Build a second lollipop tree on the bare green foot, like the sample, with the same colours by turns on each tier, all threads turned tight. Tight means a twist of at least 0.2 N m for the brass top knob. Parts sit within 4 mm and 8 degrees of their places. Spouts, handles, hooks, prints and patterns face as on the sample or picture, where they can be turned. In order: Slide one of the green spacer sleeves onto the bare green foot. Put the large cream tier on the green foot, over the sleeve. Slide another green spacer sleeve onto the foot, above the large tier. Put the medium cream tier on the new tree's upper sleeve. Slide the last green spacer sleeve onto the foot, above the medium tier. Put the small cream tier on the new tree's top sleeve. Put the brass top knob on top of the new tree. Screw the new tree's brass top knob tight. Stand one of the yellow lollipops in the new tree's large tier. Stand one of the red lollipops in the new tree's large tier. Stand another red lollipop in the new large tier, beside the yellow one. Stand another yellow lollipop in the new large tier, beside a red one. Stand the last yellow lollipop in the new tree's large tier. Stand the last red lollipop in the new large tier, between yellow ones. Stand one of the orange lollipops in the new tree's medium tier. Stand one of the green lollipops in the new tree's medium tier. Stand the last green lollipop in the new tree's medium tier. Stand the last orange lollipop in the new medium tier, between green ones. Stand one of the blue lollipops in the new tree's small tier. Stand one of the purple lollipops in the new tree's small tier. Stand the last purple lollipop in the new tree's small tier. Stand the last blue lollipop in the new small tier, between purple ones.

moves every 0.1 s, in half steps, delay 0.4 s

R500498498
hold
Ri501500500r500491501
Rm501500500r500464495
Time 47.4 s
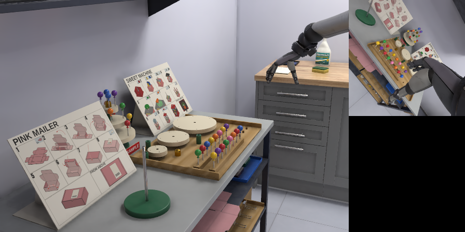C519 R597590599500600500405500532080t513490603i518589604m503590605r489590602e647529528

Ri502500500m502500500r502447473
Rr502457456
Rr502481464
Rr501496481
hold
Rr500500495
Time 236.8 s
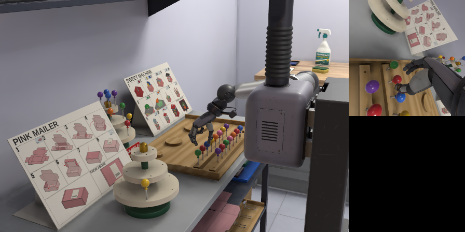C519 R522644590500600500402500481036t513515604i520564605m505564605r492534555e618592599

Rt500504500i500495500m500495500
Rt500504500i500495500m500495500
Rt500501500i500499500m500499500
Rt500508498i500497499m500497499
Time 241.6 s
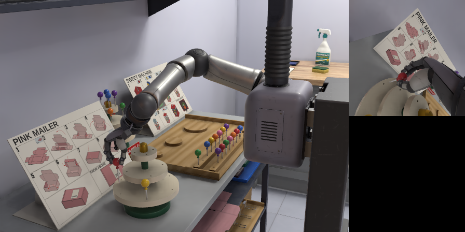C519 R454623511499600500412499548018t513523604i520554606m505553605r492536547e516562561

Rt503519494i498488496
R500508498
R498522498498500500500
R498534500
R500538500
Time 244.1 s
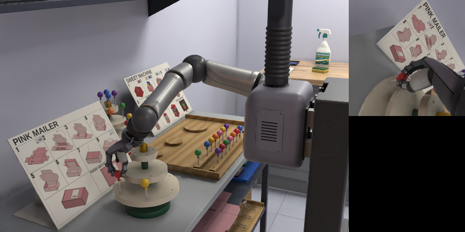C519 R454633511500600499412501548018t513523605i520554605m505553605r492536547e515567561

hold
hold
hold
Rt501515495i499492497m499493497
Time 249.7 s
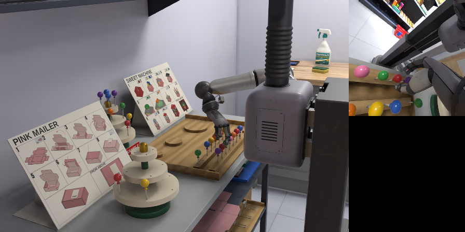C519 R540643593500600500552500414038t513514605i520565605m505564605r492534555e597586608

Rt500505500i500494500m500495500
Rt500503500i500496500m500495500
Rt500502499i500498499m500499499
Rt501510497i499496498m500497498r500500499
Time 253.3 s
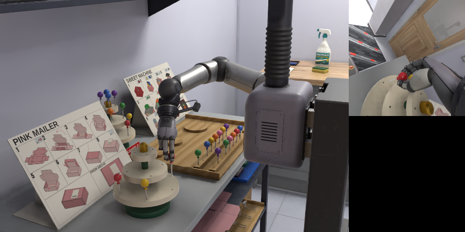C519 R493622515500600500485500401018t513524604i520555605m505554605r491536547e539576597

R502500498
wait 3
R502516496502500504500
R504530494504500508500
R504540494e500516504
R502538494
R502530496
R500520496
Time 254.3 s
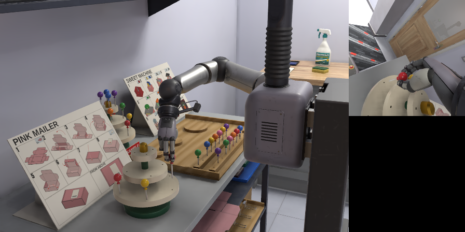C519 R494623515499600501485500401018t513524604i520555605m505554605r491536547e539576597

R500510498
hold
hold
hold
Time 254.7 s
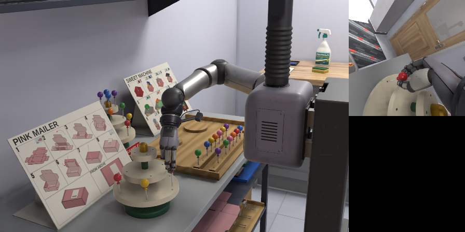C519 R494630515497600502485501401018t513524604i520555605m505554605r491536547e539579597

R500500498
R500502498
R500506498
R500508498
R500508498
hold
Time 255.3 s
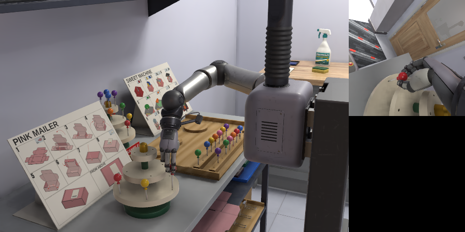C519 R494632515496600502485501401018t513524604i520555605m505554605r491536547e539579597

hold
hold
hold
R500506498
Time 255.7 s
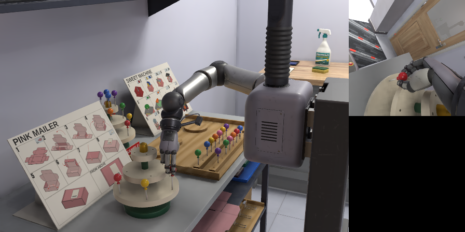C519 R494633515497600502485501401018t513524604i520555605m505554605r491536547e538580597

R500514498
R500516498
R500510498
R500504498
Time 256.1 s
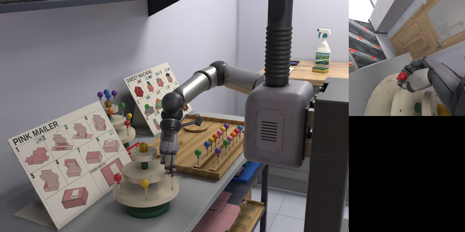C519 R494633515496600502485501401018t513524604i520555605m505554605r491536547e538580597

Rm500492497r500501500
hold
hold
Rt501510498i499494499m500496499
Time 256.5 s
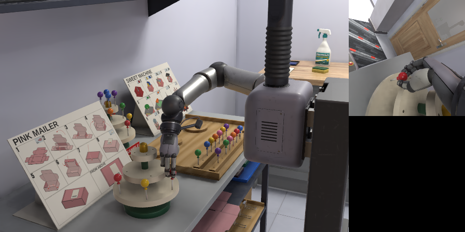C519 R494636515496600502485501401018t513524604i520555605m505554605r491536547e538581597

R500498498t500499500i500499500m500499500r500499500
R500496498t500499500i500502500m500501500
R500492498t500498500i500503500m500503500
R502474498t500497500i500504500m500504500
R504456502500498500500t500492500i500508500m500508500r500499502
R510448520500492500500i500506500m500507500r500499504e522488514
R519452544500484500500r501498505e538502525
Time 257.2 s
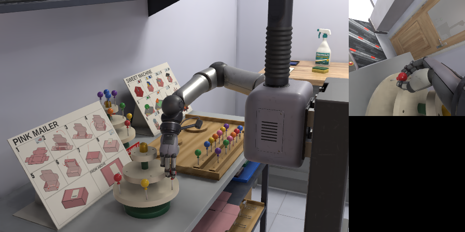C519 R494635515496600502485501401021t512522605i520556605m505555605r491536547e538581597

R531474575500480500500m500502500r501499505
R540496597500476498500r500500505
R544510609500476498500
R546512611500476498500r500500502
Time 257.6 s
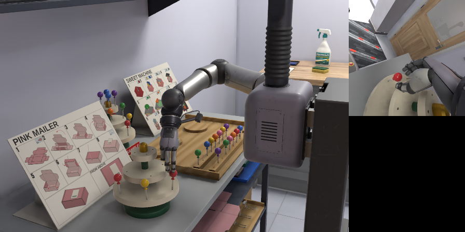C519 R494629516496600502486501401034t512516605i520563606m505562605r491535548e540578598

R546512611500478498500e589522528
R546514611502478498500
R546514613502476498500
R544514613502476498500
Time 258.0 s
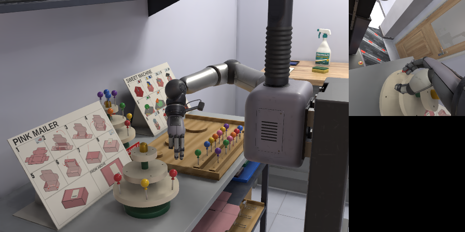C519 R501627532496600501500501400037t512514605i520564606m505564605r491534554e553581605

R544514611502476498500
R544514611502478496500
R546512613502478496500
R546512613500476498500
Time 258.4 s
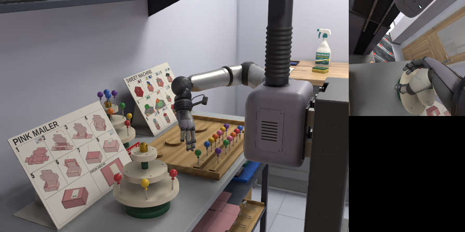C519 R509629553497600500514501401038t512514605i520564606m505564605r492534555e569584610

R546514613500476498500
R544514613502476498500e530508499
R544514613502478498500e522508500
R542514609502478498500e516506498
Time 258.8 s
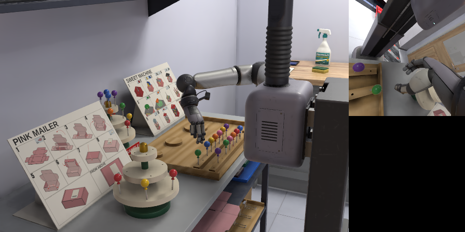C519 R518632573498600500528501404038t512514605i520564606m505564605r492534555e580584611

R538520593502480498500e508504498
R529530571504484498500e502504498
R517538544e498510498
R506540520502496498500
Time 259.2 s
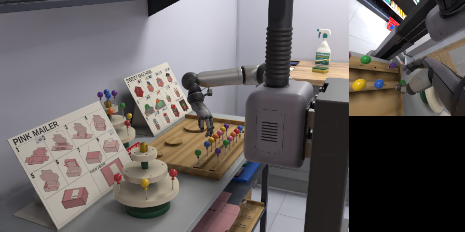C519 R526634594499600499542500409038t512514605i520564606m505564605r492534555e586585610

R502530506
hold
hold
hold
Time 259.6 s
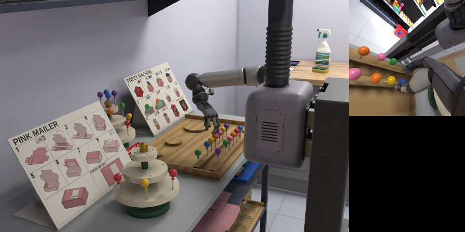C519 R532639609500600500551500414038t512514605i520564606m505564605r492534555e588586610

hold
hold
R498498496
hold
hold
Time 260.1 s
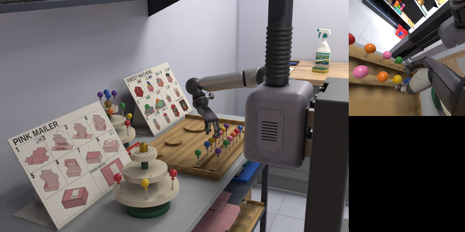C519 R532643610500600500552500414038t512514605i520564606m505564605r492534555e587587610

R498498498
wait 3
R500520498t500506500i500495500m500495500
R500540498
R502536498t500506500i500494500m500495500
R500518498t500505500i500494500m500495500
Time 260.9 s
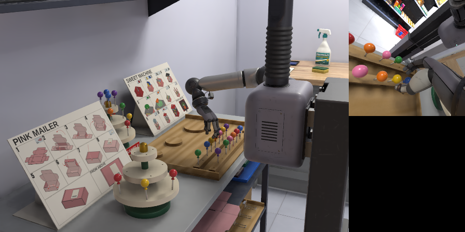C519 R532643609500600500552500414038t512514605i520564606m505564605r492534555e587587610

Rt500505500i500494500m500495500
Rt500505500i500494500m500495500
Rt500500499i500499500m500495500
Rt500505499i500497499m500499500
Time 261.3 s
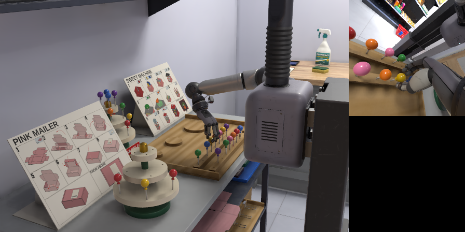C519 R532648609500600500552500414027t512519605i520559606m505559605r492534555e586588610

Rt501513496i499494498m500496498r500500499
R500494498t502520494i499491497m500494497r500500497
R500474498i498490497m500493496
R500450498m500492497
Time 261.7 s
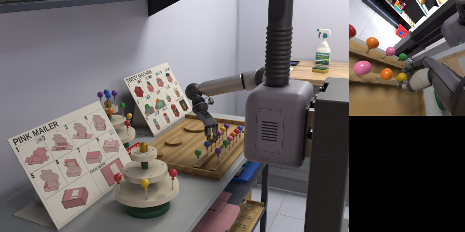C519 R532649609500600500552500414021t512521605i520555606m505554606r492534555e586588610

R500428498500502500500r500500498
R498414496500504500500t502519494r500500498
R490402488500512500500i499489497m500492497r500500498
R478398476500522500500r500500498
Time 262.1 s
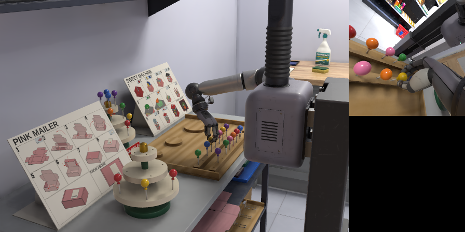C519 R532648609500600500552500414018t512523604i520554605m505554605r492534553e586588610

R451424453500530500500t502520494r500500498
R427458429500536500500r500501498
R410482414500536500500
R404490408500534500500e442498501
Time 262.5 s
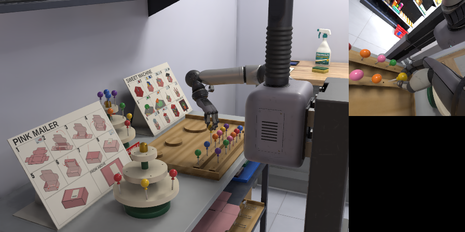C519 R531633609500600500549500413018t512524604i520554606m505554605r492534551e588585610

R402492406500534500500t503520493m500491496r500501499e432500499
R400494406498534500500e428500495
R400494406498532502500e430500493
R402494406500532502500
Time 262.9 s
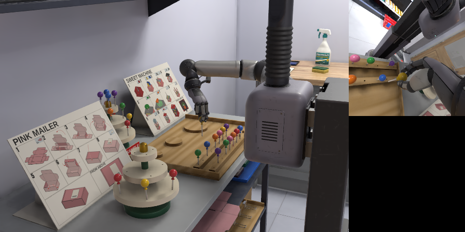C519 R520623598500600501530500405017t512524604i521554606m505554605r492535548e582582611

R402494406500532502500
R400496406500534502500
R400494406500534502500
R400494406500532502500
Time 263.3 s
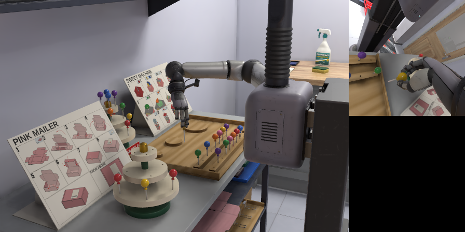C519 R502622582501600500510500401017t513524604i521554606m505554605r492536547e569582610

R400494406500532502500e415494460
R402494406500532502500
R402494406500534502500i497488496r500501499
R402494408500534502500
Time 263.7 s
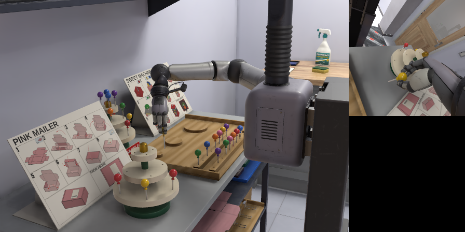C519 R487621567501600500492500400017t513524604i521554606m505554605r492536547e555580606

R406494412500532502500
R417498420500530502500e435490437
R441510441500520502500e453504453
R465522465
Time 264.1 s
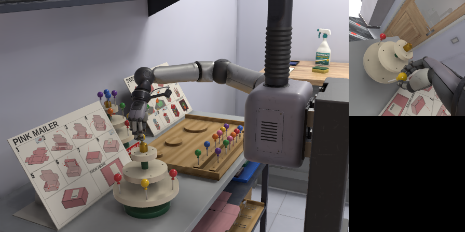C519 R469620551501600500472500404017t513524604i521554606m505554605r492536547e540578598

R484520484500504502500
hold
hold
hold
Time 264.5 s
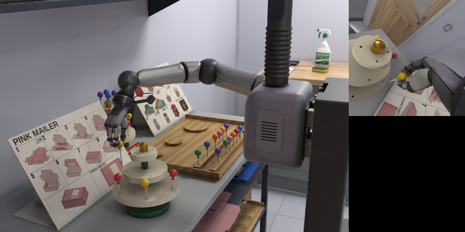C519 R452620535501600500453500412018t513524604i520554606m505554605r492537546e527576587

hold
hold
R504500500
hold
hold
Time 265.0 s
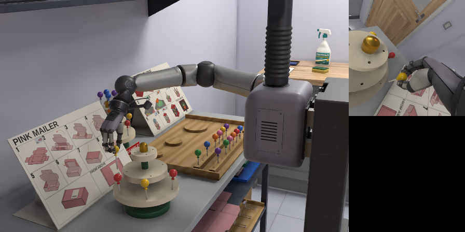C519 R450622533500600500452500412018t513524604i520554606m505554605r492537546e526577585

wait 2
R504514500496500496500
R508530504492500494500
R508540506
R506538504
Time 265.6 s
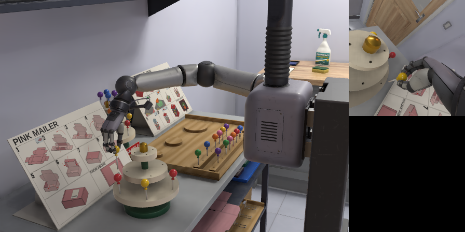C519 R450622533500600500452500412018t513524604i520554606m505554605r492537546e526577586

R504530502
R504520500
hold
R502502498
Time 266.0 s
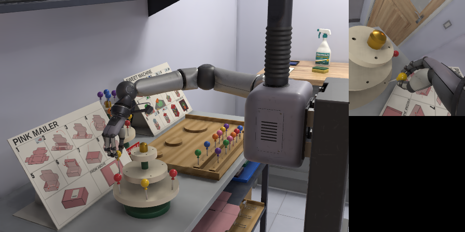C519 R451628534503600496452498413018t513524604i520554606m505554605r492537546e526580586

hold
hold
R500500496
R500502496
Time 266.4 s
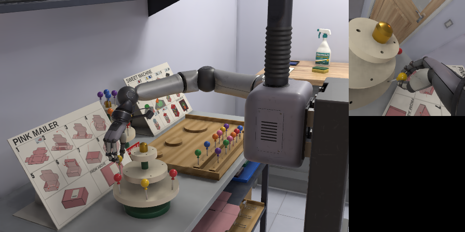C519 R451631534503600496452498413018t513524604i520554606m505554605r492537546e527582587

R502506496
R502508498
R502506498
hold
R500500498
hold
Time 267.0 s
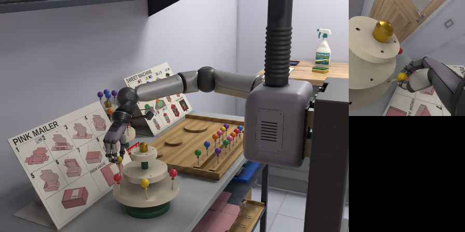C519 R451632534503600496452498412018t513524604i520554606m505554605r492537546e526582587

hold
R502508498
R502514498
R502516498
R502510498t503519494m499491496
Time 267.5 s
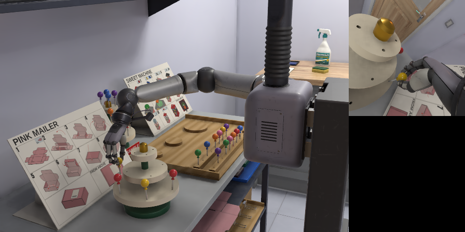C519 R451633534503600496452498413018t513524604i520554606m505554605r492537546e526583587

hold
hold
Rt501510497i499494498m500496498
R500500498t499500500i501500500m501500500
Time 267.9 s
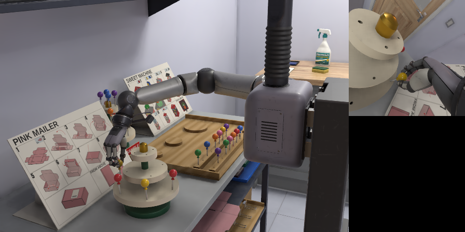C519 R451635534503600496452498413018t513524604i520554606m505554605r492537546e526584587

R500498498t500499500i500502500m501502500
R500492498t500498500i500503500m500503500
R500476498t500497500i499504500m500504500
R502456496t500493500i500508500m500508501r500499502
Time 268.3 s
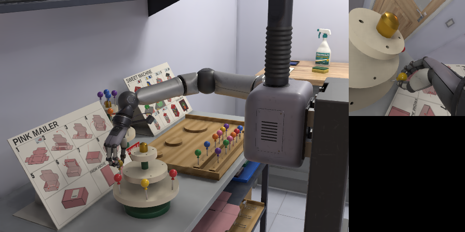C519 R451635534503600496452498413018t513523605i520554606m505554605r492537546e526584587

R502436496t500493500i500508500r500499504e500478500
R502424498i500505500m500505500r500499504
R502416498r500499505
R500410498r500499504
